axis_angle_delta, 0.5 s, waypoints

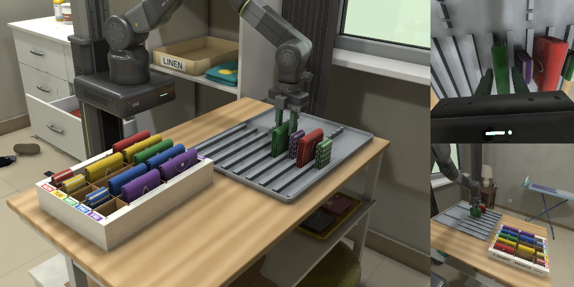R 687 79 85, 0 0 -100, 100 1 0, 34. Base. Camera 1324 -944 638, -59 66 -45, 74 67 1

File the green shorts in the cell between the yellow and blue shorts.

position: 0.0 0.0 0.0; rotation: 0.54 -0.83 -0.11 0.1; gripper: 1.2
base: 0.0 0.0 0.0
